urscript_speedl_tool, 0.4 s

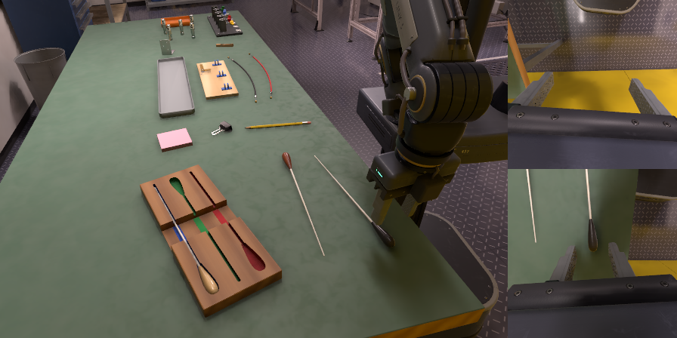R 204 408 431, -5 98 17, 95 0 30, 46. L 502 275 520, 0 100 0, 99 0 11, 110. Camera 1330, -3 59 81, 100 5 0

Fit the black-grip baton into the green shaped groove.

speedl(in_tool([-0.001, 0.001, 0.009, -0.01, 0.01, 0.00]), a=5) # right
rq_move(149) # right
speedl(in_tool([0.000, 0.000, 0.000, 0.00, 0.00, 0.00]), a=5) # left
rq_move(0) # left
